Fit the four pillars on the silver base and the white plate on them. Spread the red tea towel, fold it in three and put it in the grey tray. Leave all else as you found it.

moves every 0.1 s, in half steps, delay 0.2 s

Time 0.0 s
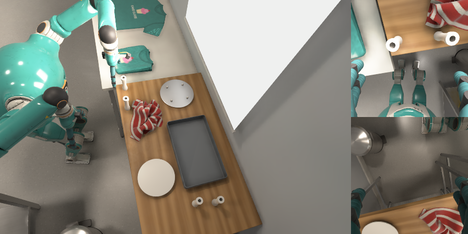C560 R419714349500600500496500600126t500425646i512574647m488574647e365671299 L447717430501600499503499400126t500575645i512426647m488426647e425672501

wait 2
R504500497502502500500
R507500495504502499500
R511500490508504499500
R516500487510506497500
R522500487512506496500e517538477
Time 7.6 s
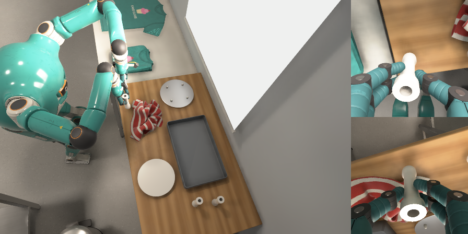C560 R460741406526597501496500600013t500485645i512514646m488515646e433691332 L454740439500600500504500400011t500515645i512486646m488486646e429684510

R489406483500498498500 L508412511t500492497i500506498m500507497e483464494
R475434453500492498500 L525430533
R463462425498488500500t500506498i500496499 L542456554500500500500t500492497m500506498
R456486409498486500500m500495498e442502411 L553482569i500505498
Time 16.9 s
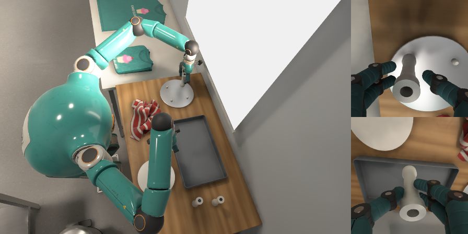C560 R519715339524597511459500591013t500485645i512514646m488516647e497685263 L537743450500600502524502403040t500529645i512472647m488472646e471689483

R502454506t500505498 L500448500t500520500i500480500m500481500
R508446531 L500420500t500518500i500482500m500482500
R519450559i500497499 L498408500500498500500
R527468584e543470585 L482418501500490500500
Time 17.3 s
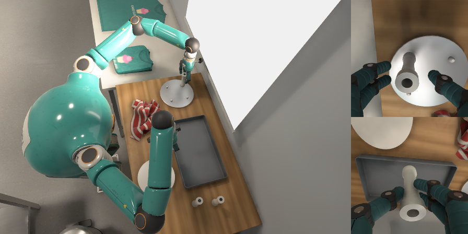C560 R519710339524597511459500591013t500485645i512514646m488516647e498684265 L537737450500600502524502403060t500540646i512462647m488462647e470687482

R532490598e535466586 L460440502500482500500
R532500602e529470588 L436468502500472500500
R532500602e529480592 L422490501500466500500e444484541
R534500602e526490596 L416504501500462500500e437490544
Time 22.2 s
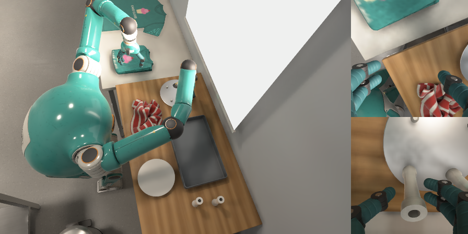C560 R544745426518598512459496591041t500471646i512529647m488529647e516696347 L464722451500600500598500482083t500551646i512451647m488450647e417685505

R500448500t500493500e488466503
R498422498
R499410490
R503432454
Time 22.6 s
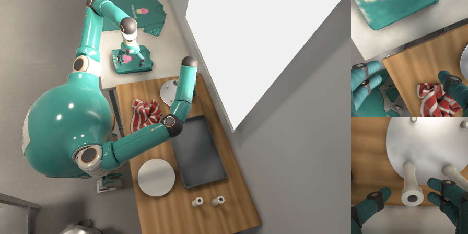C560 R544737426518598512459496591054t500464646i512535647m488535647e514692348 L464722451500600500598500482083t500551646i512451647m488450647e417685505

R507466418498500502500
R508492396e528490397
R506502392
R504504392
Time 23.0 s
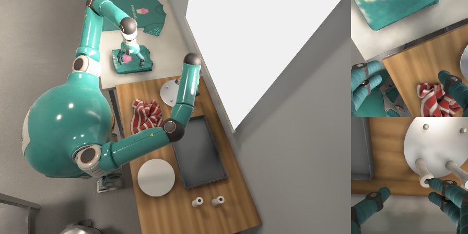C560 R545725414517598512459496591055t500463646i512536647m488536647e515686340 L464722451500600500598500482083t500551646i512451647m488450647e417685505

R504504392498500502500
R506504392
R506506392e494504401
R506506392498500502500e486502403
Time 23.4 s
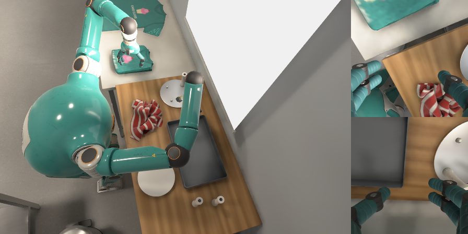C560 R546726390517598511459497591055t500463646i512536647m488536647e519686316 L464722451500600500598500482083t500551646i512451647m488450647e417685505

R506504392e480504405
R506504394496500502500
R504504392
R504506392
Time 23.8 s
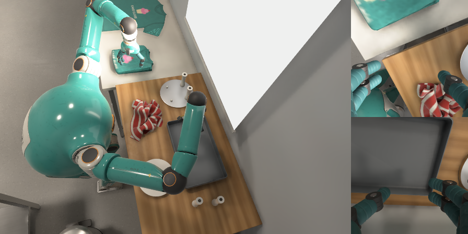C560 R547727364516598510459498591055t500463646i512536647m488536647e515688289 L464722451500600500598500482083t500551646i512451647m488450647e417685505

R506504392
R506504394e452504423
R506506392e448504427
R506506394498500502500e448506435
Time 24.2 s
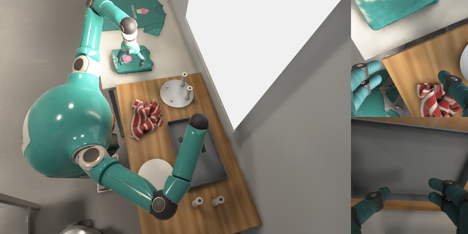C560 R548728343516598509459498591055t500463646i512536647m488536647e508690275 L464722451500600500598500482083t500551646i512451647m488450647e417685505

R506506394e445504441
R506504394496502500500
R506504392
R506506392
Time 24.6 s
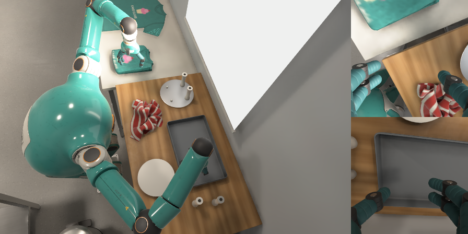C560 R549729316515598508460499591055t500463646i512536647m488536647e493691257 L465722451500600500598500482083t500551646i512451647m488450647e417685505

R506504394498500502500
R506504396
R506504402
R505504422
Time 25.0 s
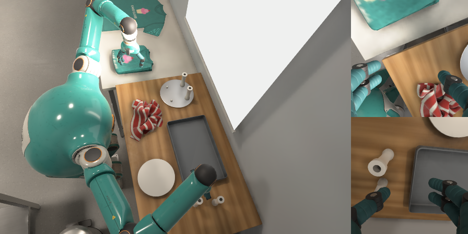C560 R550730293514599507460499592056t500463646i512536647m488536647e482692249 L464722451500600500598500482083t500551646i512451647m488450647e417685505

R503502446
R502500472
hold
hold
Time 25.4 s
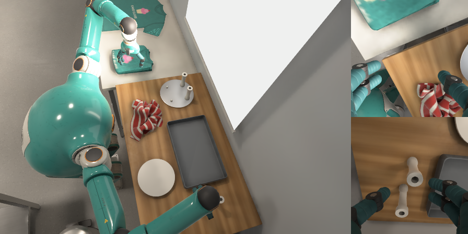C560 R550731281514599507460500592056t500463646i512536647m488536647e477693246 L464722451500600500598500482083t500551646i512451647m488450647e417685505

hold
hold
R495520512t500504500i500496500m500496500
R493540522t500505500i500495500m500495500
R495554516t500505500i500495500m500495500
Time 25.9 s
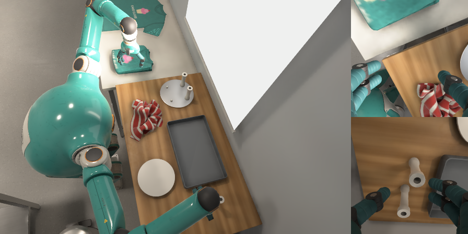C560 R550731281515599506460500592055t500463646i512535647m488536647e477693246 L464722451500600500598500482083t500551646i512451647m488450647e417685505

R498562504t500505500i500495500m500495500
R498558500t500504499m500497499
R500546500t500511497i500492498m500492498
R500526500t500503499i500498499m500497499
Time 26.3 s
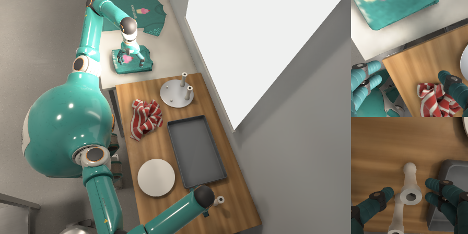C560 R549743283514599506460500592044t500469646i512530647m488530647e475693245 L464722451500600500598500482083t500551646i512451647m488450647e417685505

Rt500507499i500494499m500494499
R500500500t500496502i500502501m500502501
Rt500501501i500498501m500498501
Rt500508501i500491501m500491501
Rt500511500i500489500m500489500
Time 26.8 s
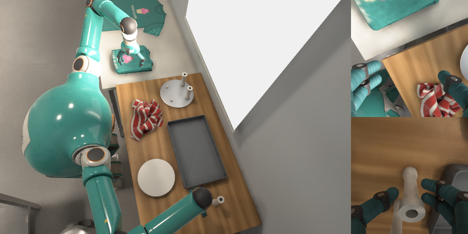C560 R549748283514599506460500592033t500475645i512525646m488525646e474694245 L464722451500600500598500482083t500551646i512451647m488450647e417685505

Rt500502500i500498500m500498500
Rt500511496i500491497m500491497
Rt500501500i500499500m500499500
Rt500510497i500491498m500492498
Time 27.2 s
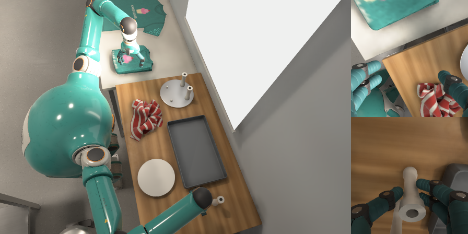C560 R549748283514599506460500592019t500481645i512518646m488518646e475694245 L464722451500600500598500482083t500551646i512451647m488450647e417685505

Rt500517493i500486495m500486495
Rt500522489i500482493m500482493
Rt500519491i500486494m500484494
Rt500517492m500485494
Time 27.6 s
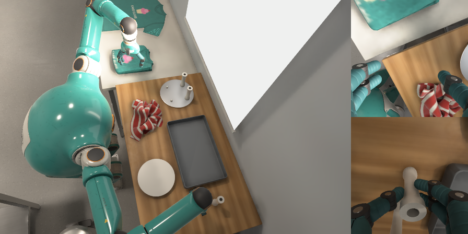C560 R549748283515599506460500592012t500486644i512514646m488515646e475694245 L464722451500600500598500482083t500551646i512451647m488450647e417685505

Rt500515493i500488495m500487495
Rt500514494i500489496
R500496500t500513495i500490496m500489496
R500476500t500512495
R500452500i500491497
R500426500t500512495m500490497
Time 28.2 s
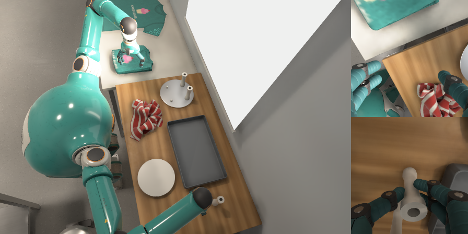C560 R549748283514599506460500592011t500486644i512514646m488515646e475694245 L464722451500600500598500482083t500551646i512451647m488450647e417685505

R500406502
R495404514t500511496
R492412532i500492497
R486444561t500510496m500491496
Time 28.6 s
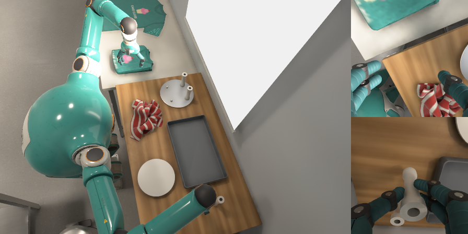C560 R549733283515599507460500592012t500486644i512514646m488515646e476693246 L464722451500600500598500482083t500551646i512451647m488450647e417685505

R481478587i500493497m500491497e537492524
R478496601t500509496m500492497e538488528
R478500605e542490533
R476502603i500494498e546492537
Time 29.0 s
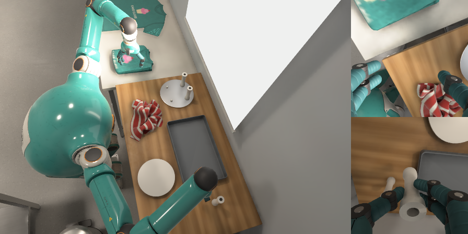C560 R546720299515599506460500592012t500486645i512514646m488515646e486691252 L464722451500600500598500482083t500551646i512451647m488450647e417685505

R476500601e550492543
R476500601e551492549
R478502603e551488557
R478500603
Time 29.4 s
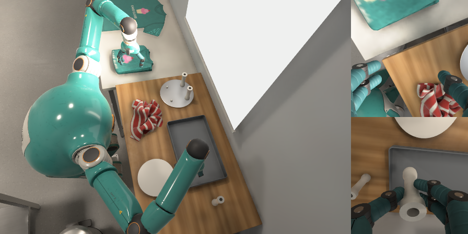C560 R542720318515599506460500592012t500485645i512514646m488515646e493689258 L464722451500600500598500482083t500551646i512451647m488450647e417685505

R478498601500500500500
R476500603
R478500603
R478500603e537484582
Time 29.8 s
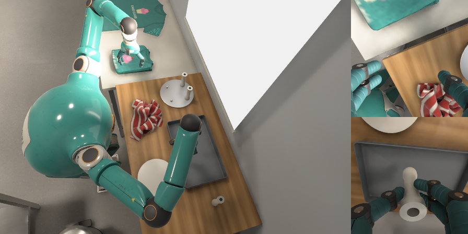C560 R537720341515599506460500592012t500485645i512514646m488515646e505687271 L464722451500600500598500482083t500551646i512451647m488450647e417685505

R476500603e529478586
R476500601
R478500601
R478500601
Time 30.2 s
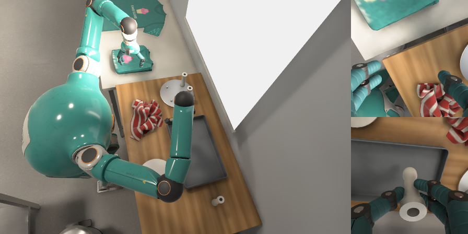C560 R532720364515599506460501592012t500485645i512514646m488515646e513683290 L465722451500600500598500482083t500551646i512451647m488450647e417685505

R478500601
R476500603e500486600
R476500603e494490598
R478500603e488494595
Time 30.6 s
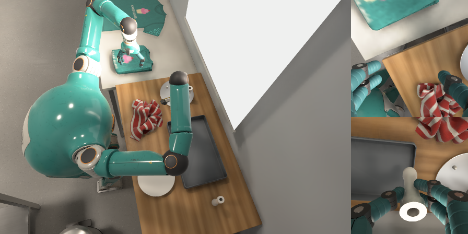C560 R527720389515599506460501592012t500485645i512514646m488515646e517681316 L464722451500600500598500482083t500551646i512451647m488450647e417685505

R478500603e480492599
R476500603500500502500e472494601
R476500603e464496598
R478504601
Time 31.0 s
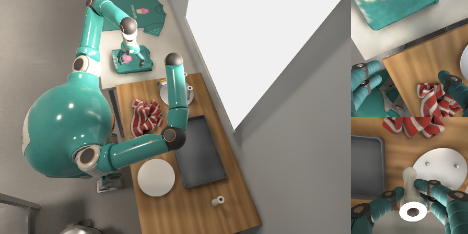C560 R522720412514599506460501592012t500485645i512514646m488515646e513679339 L465722451500600500598500482083t500551646i512451647m488450647e417685505

R478512595
R484538571
R492562542
R499562516
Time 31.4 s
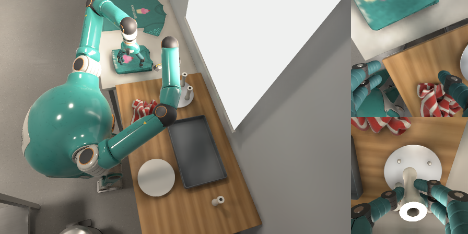C560 R517722433514599505460501592012t500485645i512514646m488515646e504682358 L464722451500600500598500482083t500551646i512451647m488450647e417685505

R500548502
R500526500
hold
hold
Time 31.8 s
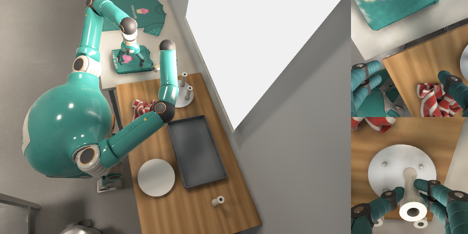C560 R517734436514599505460501592012t500485645i512514646m488515646e506687359 L465722451500600500598500482083t500551646i512451647m488450647e417685505

hold
R495508516504500502500
R490518531
R490524533504500504500
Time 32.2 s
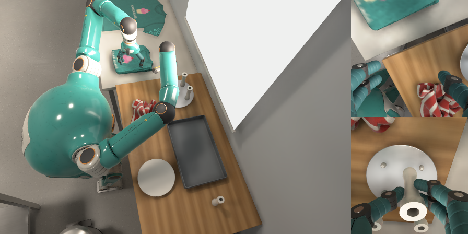C560 R516735437514599507460499592012t500485645i512514646m488515646e506688360 L464722451500600500598500482083t500551646i512451647m488450647e417685505

R493526524
R497526512e498510508
R500526504502500500500e504508498
R500524500e506506494
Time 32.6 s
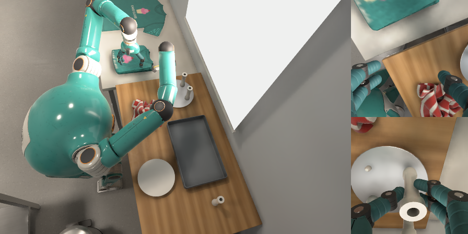C560 R515741443512599508460497592012t500485645i512514646m488515646e504691364 L464722451500600500598500482083t500551646i512451647m488450647e417685505

R500524500e506512498
R500514500e504510500
Re500500502
hold
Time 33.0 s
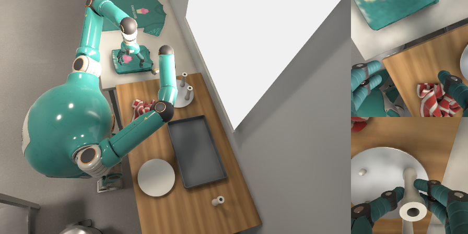C560 R515745443512599509460496592012t500486644i512514646m488515646e505693363 L464722451500600500598500482083t500551646i512451647m488450647e417685505

hold
Rt500507497i500494498m500493497
Rt500502499i500498499m500498499
Rt500499500i500501500m500501500
Rt500498500i500502500m500502500
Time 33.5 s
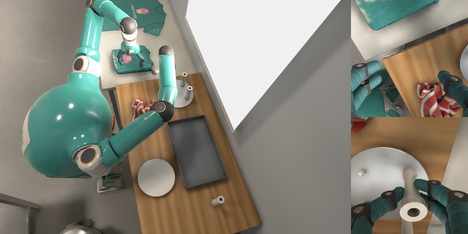C560 R515745443512599509460496592012t500485644i512514646m488515646e505693363 L464722451500600500598500482083t500551646i512451647m488450647e417685505

Rt500497500i500503500m500503500
Rt500496500i500504500m500504500
Rt500488500i500514500m500513500
Rt500489501i500512501m500511501
Rm500508500
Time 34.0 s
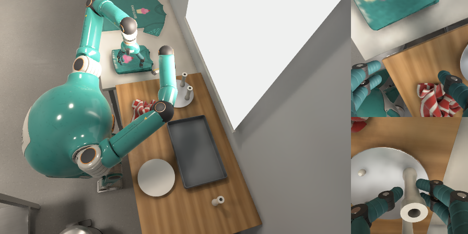C560 R515745443512599509460496592021t500481645i512518646m488519646e505693363 L464722451500600500598500482083t500551646i512451647m488450647e417685505

Rt500496500i500503500
R500496500t500495500i500503500m500503500
R500476500t500492500i500507500m500507500
R500450500i500507500
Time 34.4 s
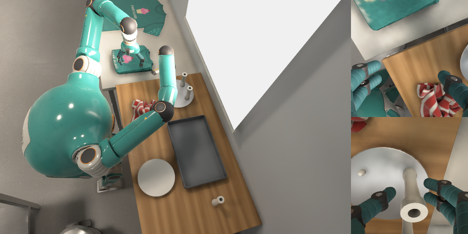C560 R515745443512599509460496592042t500470645i512529647m488529646e505693363 L464722451500600500598500482083t500551646i512451647m488450647e417685505

R500420498t500495500
R503408490
R515432457
R529464422498500502500e538474426
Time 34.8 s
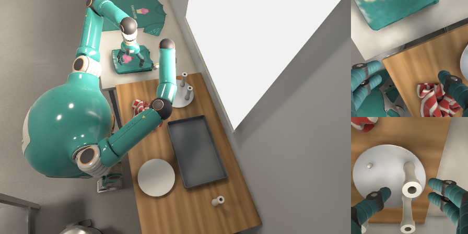C560 R515732443512599509460496592054t500464645i512535647m488535646e503688364 L464722451500600500598500482083t500551646i512451647m488450647e417685505

R540488402
R540500400498500502500
R538504398
R538504396496500504500
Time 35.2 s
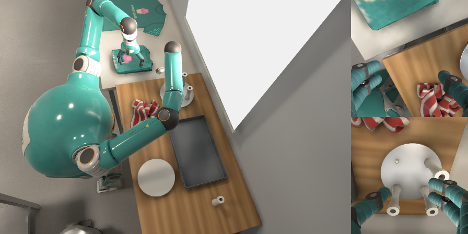C560 R521725426511599509460496592055t500463645i512536647m488535646e509682350 L465722451500600500598500482083t500551646i512451647m488450647e417685505

R540504398e525508407
R540504398e518504405
R538504398498500502500e512506405
R538504398498500504500e507510412
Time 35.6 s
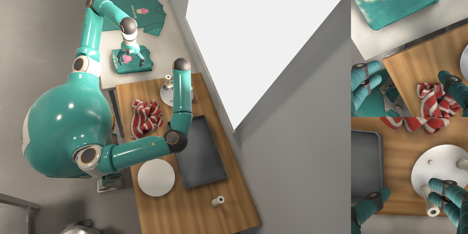C560 R531726400509599507460497592055t500463645i512536647m488535646e518685324 L464722451500600500598500482083t500551646i512451647m488450647e417685505

R538504400e501512412
R538506398496500502500e495510416
R540504398496500502500e489508417
R540504400498500504500
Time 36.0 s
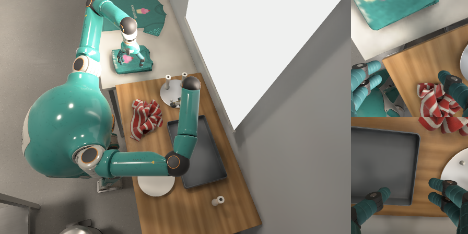C560 R539727378507600506460498592055t500463645i512536647m488535646e518687304 L464722451500600500598500482083t500551646i512451647m488450647e417685505

R538504398
R538504396498500502500
R540504398496500502500
R540504400e475506442
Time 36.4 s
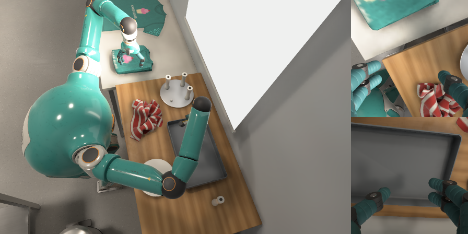C560 R546728358506600505460498592055t500463645i512536647m488535646e516689291 L464722451500600500598500482083t500551646i512451647m488450647e417685505

R538504400498500502500e471502444
R538504398498500502500e473504450
R540504398e474506456
R540504398498500502500
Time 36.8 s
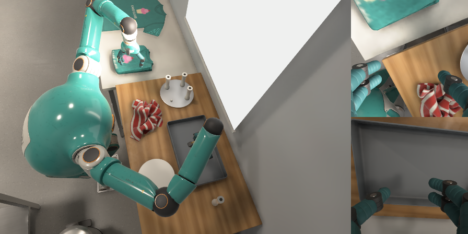C560 R554729336504600504460498592055t500463645i512536647m488535646e510691277 L464722451500600500598500482083t500551646i512451647m488450647e417685505

R540504398
R540504398498500502500
R538504398
R538504400496502502500
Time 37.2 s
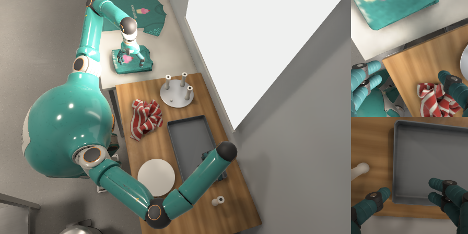C560 R563730310502600502460499592055t500463645i512536647m488535646e504693267 L464722451500600500598500482083t500551646i512451647m488450647e417685505

R538504402e494498494
R537504408498500502500
R530502426
R519504451
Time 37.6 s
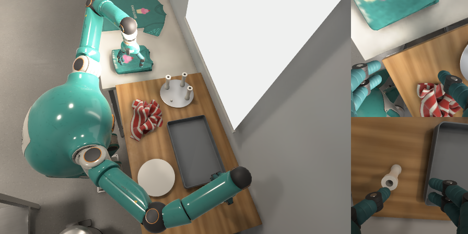C560 R570730291500600501461499592055t500463645i512536647m488535646e503694266 L465722451500600500598500482083t500551646i512451647m488450647e417685505

R510502475
hold
hold
hold
